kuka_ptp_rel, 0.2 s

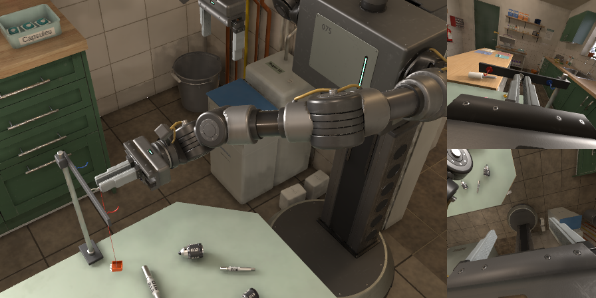R joints 152 6 -117 89 -76 61 165, 448 -90 458, 0 0 -100, 0 -100 0, 110. L joints 107 4 -121 73 -23 -57 141, 825 42 346, 100 -2 -1, -2 -100 0, 9. Torso joints 749. Camera 1023 721 1098, -41 -58 -70, -81 58 0

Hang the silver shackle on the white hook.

L: PTP_REL {A1 -0.19, A2 -0.20, A3 -0.24, A4 -0.62, A5 0.43, A6 0.34, A7 -0.21}
L: GRIP(6.4)
